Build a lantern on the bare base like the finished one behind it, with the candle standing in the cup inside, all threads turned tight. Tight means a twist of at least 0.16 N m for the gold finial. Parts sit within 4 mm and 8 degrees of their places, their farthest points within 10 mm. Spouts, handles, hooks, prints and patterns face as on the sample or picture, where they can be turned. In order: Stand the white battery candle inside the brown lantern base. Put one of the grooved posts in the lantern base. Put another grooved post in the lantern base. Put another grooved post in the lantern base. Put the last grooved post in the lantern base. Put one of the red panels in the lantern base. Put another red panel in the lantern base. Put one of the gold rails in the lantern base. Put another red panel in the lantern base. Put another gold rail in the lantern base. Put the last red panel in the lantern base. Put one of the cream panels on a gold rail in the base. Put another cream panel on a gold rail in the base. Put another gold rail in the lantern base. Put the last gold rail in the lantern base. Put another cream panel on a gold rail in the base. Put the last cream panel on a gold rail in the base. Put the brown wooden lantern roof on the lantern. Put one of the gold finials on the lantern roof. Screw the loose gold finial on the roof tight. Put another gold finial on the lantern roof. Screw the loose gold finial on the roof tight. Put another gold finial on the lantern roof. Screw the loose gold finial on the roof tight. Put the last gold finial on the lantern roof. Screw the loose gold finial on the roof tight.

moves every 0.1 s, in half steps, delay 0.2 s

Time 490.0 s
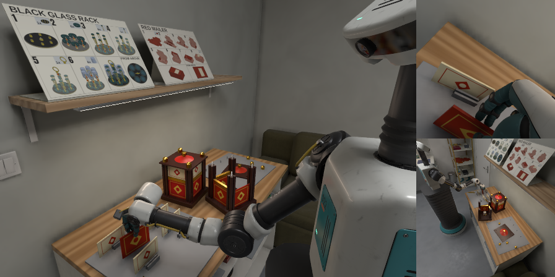C519 R431656430500600500424500565008t515535625i524558626m506559625r490540566l478539560e523614382

Rt500505500i500494499m500495500
Rt500501500i499497499m500495500
Rt500505498i499495498m500499499
Rt501512496i498493498m499497498r500500498l500500498
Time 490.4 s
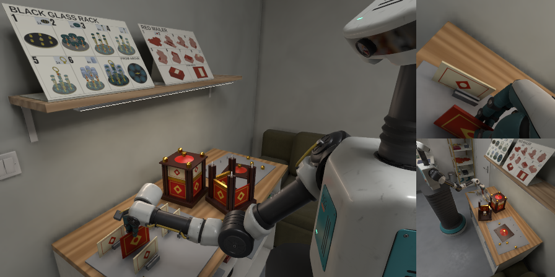C519 R431656430500600500424500565001t515537625i525553626m506554626r490540566l478539560e523614382

R501490498t502519493i498491497m499495497r500500497l501500497
R501478498t502519492i497490496m499493496
R503460505502502499500t503519493m500492496r500500497l501501497
R509440518502508499500t503518493r500500497
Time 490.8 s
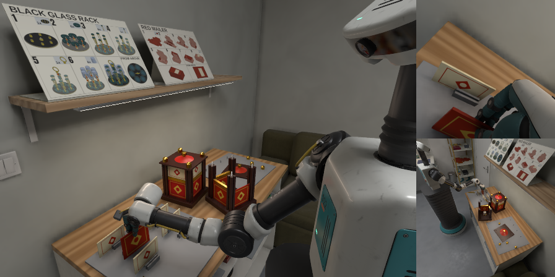C519 R431655430500600500424500565000t514539624i524552626m506554625r490540564l479539557e523614382

R519426540500516500500l500500498
R529422563501524502500r500500497l500500498
R540424578501530502500
R545426583502532499500r500500497l500501498
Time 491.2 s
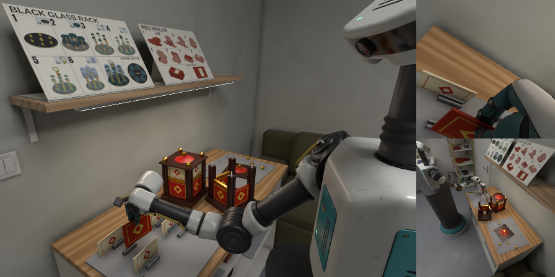C519 R434643437500600500431499572000t514539624i524552626m507554625r491540560l479540554e522612386

R549424584502532499500
R553426581502532499500
R555426581502534499500r499501499l500501499
R559428580502534499500
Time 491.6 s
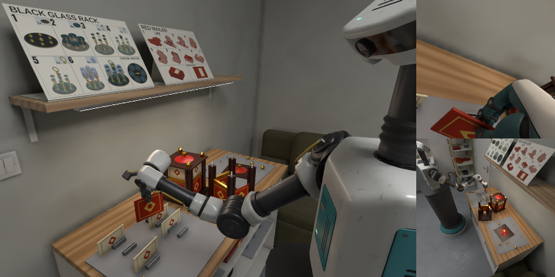C519 R444629454499600501448499586000t514539624i524552626m507554625r491540558l479541552e523609397

R562430577502532499500
R564432576500532500500r500501499l500501499
R567432573500532500500
R570430575502532499500
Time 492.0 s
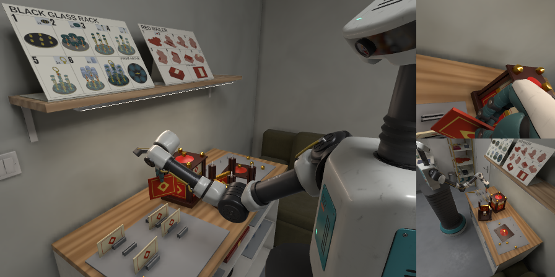C519 R456616470500600502469498595000t514539624i524552626m507554625r490541557l478542551e525603408

R573434572502532499500r500502499
R575434571502534499500
R578438568502534499500
R582438567502532499500
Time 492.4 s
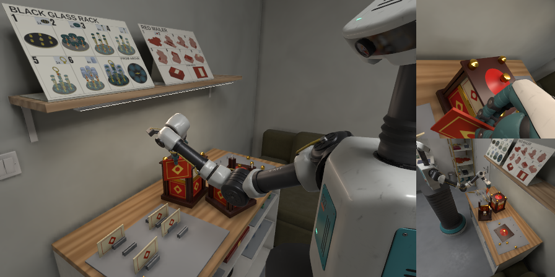C519 R470603485500600502491498600000t514539624i524552626m507554625r490543556l478542551e529597419

R585440564502532499500
R587442562502532499500
R589446561502532499500
R593450560502532499500
